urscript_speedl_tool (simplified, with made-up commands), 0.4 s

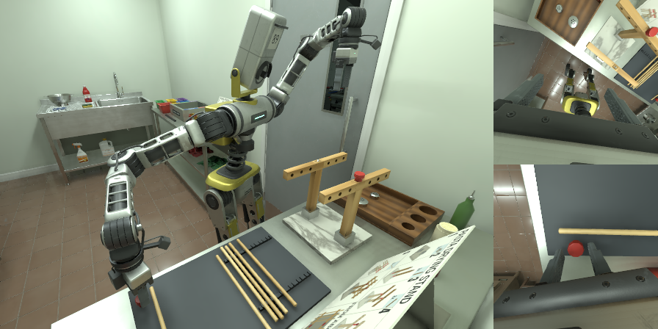R -276 556 378, 0 100 0, 75 1 -67, 43. L 349 102 876, 0 100 0, -58 0 -82, 110. Base. Camera 602, 0 44 90, 100 0 0

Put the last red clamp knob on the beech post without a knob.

right: speedl(in_tool([0.000, 0.002, 0.039, 0.00, 0.00, 0.00]), a=5)
right: rq_move(155)
left: speedl(in_tool([0.000, 0.000, 0.000, 0.00, 0.00, 0.00]), a=5)
left: rq_move(0)
set_base([0.000, 0.000, 0.000])
